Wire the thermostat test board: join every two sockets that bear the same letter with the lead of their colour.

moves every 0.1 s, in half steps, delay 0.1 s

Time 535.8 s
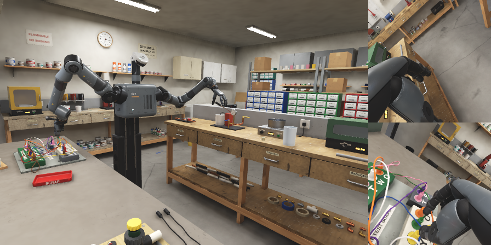C510 R282592612488598514440481578009t517529623i525565625m506544575r487540567e339474563 L575539707500600501432499574096t517513622i529394623m506393625r482393621e489539747

R588504473562480493500
R602506472556476494500
R614514471541480489500
R620526471531480482500
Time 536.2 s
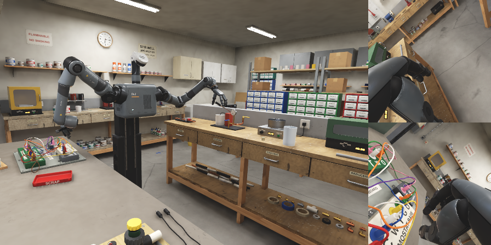C510 R302592608488585551428457554009t517529623i525565625m506544575r487540567e342476560 L575539707500600501432499574096t517513622i529394623m506393625r482393621e489539746

R614542475528472474500
R601550478530460470500
R587550482528450472500
R573542485520446476500
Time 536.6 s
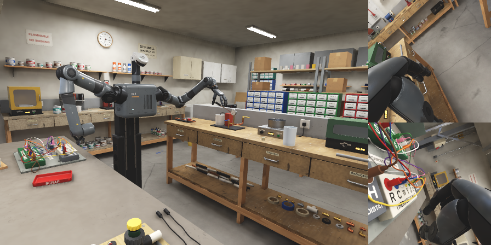C510 R325600604488574566410463525009t517529623i525565625m506544575r487540567e332487559 L575539707500600501432499574096t517513622i529394623m506393625r482393621e489539746

R559534490510452479500e432614527
R548526492507460481500e465594519
R538518495503468488500
R526512498501478492500
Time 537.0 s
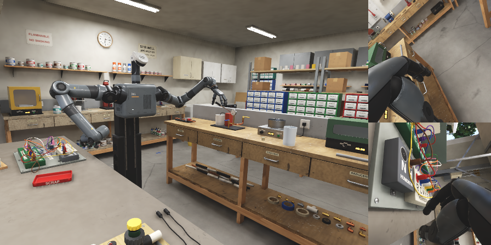C510 R337606602476571566403476491009t517529623i525565625m506544575r487540567e317511564 L575539708500600501432499574096t517513622i529394623m506393625r482393621e489539746

R512508499502488496500
hold
R498500500
hold
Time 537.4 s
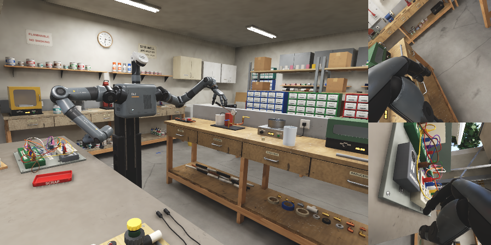C510 R339608601473571564404479483009t517529623i525565625m506544575r487540567e315518565 L575539707500600501432499574096t517513622i529394623m506393625r482393621e489539746

hold
B504500500
B509500500
B514500500
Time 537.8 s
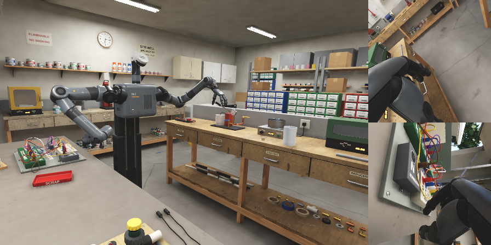C510 R340608601473572564404479483009t517529623i525565625m506544575r487540567e316518564 L575539707500600501432500574096t517513622i529394623m506393625r482393621e489539746

B519500500
B525500500
B531500500
B536500501
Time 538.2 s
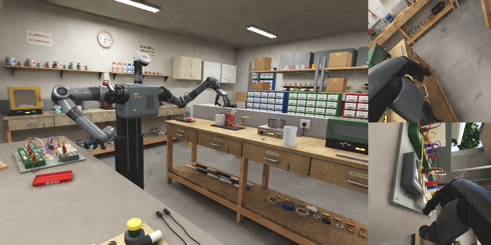C510 R346608594473572564404479483009t517529623i525565625m506544575r487540567e321518559 L581539700500600501432500574096t517513622i529394623m506393625r482393621e495539740

B540500501
B544500501
B549500500
B553500500
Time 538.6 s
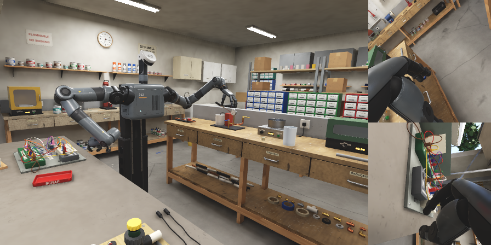C510 R358608581473572564404479483009t517529623i525565625m506544575r487540567e333518546 L594539687500600501432499573096t517513622i529394623m506393625r482393621e506539728

B557500500
B560500500
B564500500
B567500501
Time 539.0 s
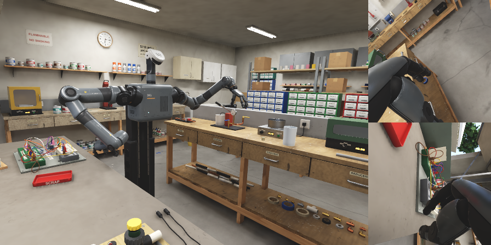C510 R375608562473571564404479483009t517529623i525565625m506544575r487540567e349518528 L611539669500600501432499573096t517513622i529394623m506393625r482393621e522539710

B569500501
B570500501
B572500500
B574500500
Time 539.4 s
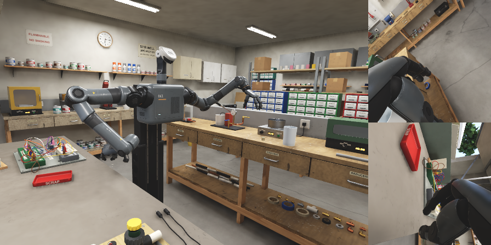C510 R395608540473571564404479483009t517529623i525565625m506544575r487540567e369518506 L631539647500600501432499573096t517513622i529394623m506393625r482393621e542539688

B575500500
B575500500
B575500501
B574500501
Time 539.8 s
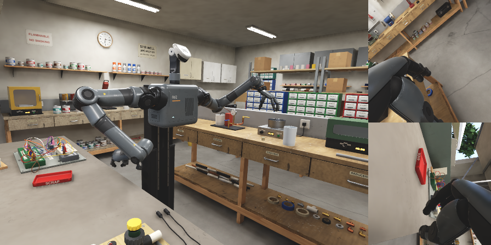C510 R417608516473571564404479483009t517529623i525565625m506544575r487540567e391518482 L653539623500600501432499573096t517513622i529394623m506393625r482393621e564539665

B573500501
B573500500
B572500500
B569500500
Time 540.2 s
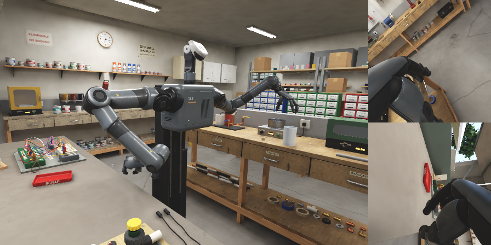C510 R439608493473571564404479483009t517529623i525565625m506544575r487540567e413518459 L674539600500600501432499573096t517513622i529394623m506393625r482393621e585539642

B566500500
B564500500
B561500501
B558500501
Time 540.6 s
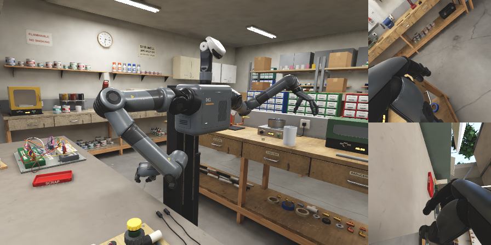C510 R458608472472571564404479483009t517529623i525565625m506544575r487540567e433518438 L694539579500600501432499573096t517513622i529394623m506393625r482393621e605539620

B554500501
B550500500
B546500500
B541500500
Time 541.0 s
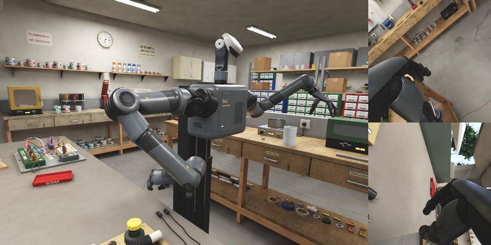C510 R474608455472571564404479482009t517529623i525565625m506544575r487540567e449518420 L709539562500600501432499573096t517513622i529394623m506393625r482393621e621539603

B536500500
B531500500
B526500500
B521500500
